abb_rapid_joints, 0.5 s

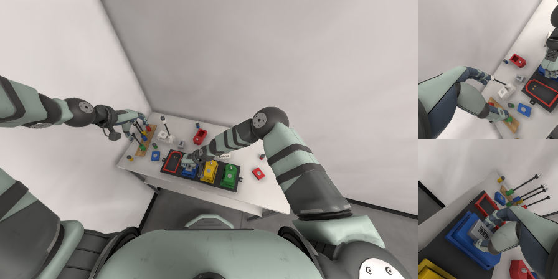R joints 96 -7 34 88 -1 8 -67, 422 106 855, 0 0 -100, 29 96 0, 28, tips 13 18 104, 20 58 105, 6 59 105, -8 36 47. L joints 160 8 -26 125 -31 -7 -41, 451 271 1132, 0 0 -100, -90 43 0, 68, tips 12 1 104, 20 -79 105, 6 -79 105, -8 -34 55. Torso joints 834. Base. Head 0 56. Camera 124 1 1555, 56 0 -83, 0 -100 0
T_ROB_R: MoveAbsJ [95.6,-7.1,34.1,88.0,-0.7,7.9,-67.1], vmax, fine, tool0;
T_ROB_R: g_MoveTo 27.6;
T_ROB_R: Set_thumb [13.0,18.3,104.4];
T_ROB_R: Set_index [19.7,58.3,105.3];
T_ROB_R: Set_middle [5.6,58.7,104.8];
T_ROB_R: Set_ring [-8.1,35.8,47.0];
T_ROB_L: MoveAbsJ [160.3,7.6,-26.5,125.5,-30.8,-7.2,-41.3], vmax, fine, tool0;
T_ROB_L: g_MoveTo 67.7;
T_ROB_L: Set_thumb [12.4,1.0,104.2];
T_ROB_L: Set_index [20.0,-79.2,105.3];
T_ROB_L: Set_middle [5.5,-79.3,105.4];
T_ROB_L: Set_ring [-8.3,-33.9,55.1];
Set_torso [833.8];
Set_base [0.0,0.0,0.0];
Set_head [-0.1,56.0];

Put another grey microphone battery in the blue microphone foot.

T_ROB_R: MoveAbsJ [96.9,-6.6,34.4,89.8,-0.4,8.3,-66.5], vmax, fine, tool0;
T_ROB_R: g_MoveTo 30.0;
T_ROB_R: Set_thumb [13.0,17.2,104.4];
T_ROB_R: Set_index [19.8,58.7,105.7];
T_ROB_R: Set_middle [5.5,59.8,104.8];
T_ROB_R: Set_ring [-8.1,35.3,47.3];
T_ROB_L: MoveAbsJ [160.4,7.5,-26.5,125.5,-30.8,-7.2,-41.2], vmax, fine, tool0;
T_ROB_L: g_MoveTo 67.3;
T_ROB_L: Set_thumb [12.3,0.7,104.3];
T_ROB_L: Set_index [20.0,-79.6,105.3];
T_ROB_L: Set_middle [5.5,-79.6,105.4];
T_ROB_L: Set_ring [-8.3,-33.9,54.9];
